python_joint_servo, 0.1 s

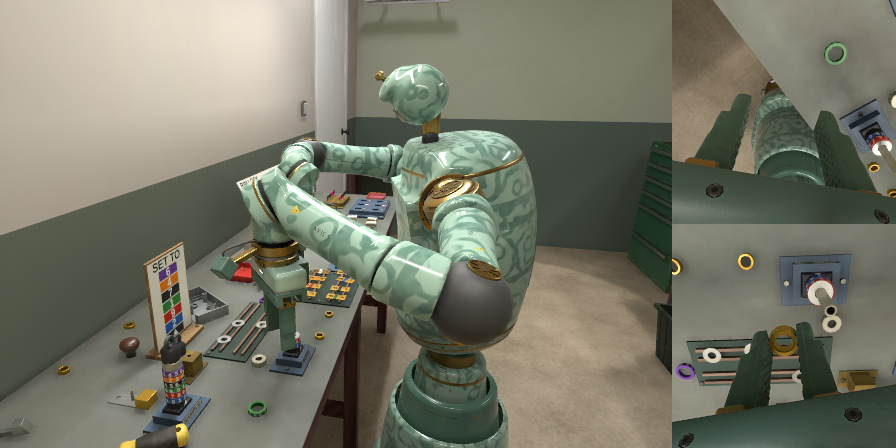R joints 109 -12 -89 83 -117 109 62, 386 144 181, 1 0 -100, 3 100 0, 20. L joints 72 82 -46 120 144 -133 116, 391 400 198, -1 -1 -100, 48 -88 1, 50. Torso joints 265. Base. Camera 302 988 558, 0 -95 -30, -100 -1 0
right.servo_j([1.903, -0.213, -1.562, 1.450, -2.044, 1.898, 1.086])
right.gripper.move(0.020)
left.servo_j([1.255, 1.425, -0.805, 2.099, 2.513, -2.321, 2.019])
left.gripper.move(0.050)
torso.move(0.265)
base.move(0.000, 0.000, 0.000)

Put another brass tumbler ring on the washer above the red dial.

right.servo_j([1.902, -0.209, -1.561, 1.455, -2.044, 1.897, 1.087])
right.gripper.move(0.000)
left.servo_j([1.258, 1.422, -0.806, 2.101, 2.516, -2.326, 2.025])
base.move(0.002, 0.024, 0.012)
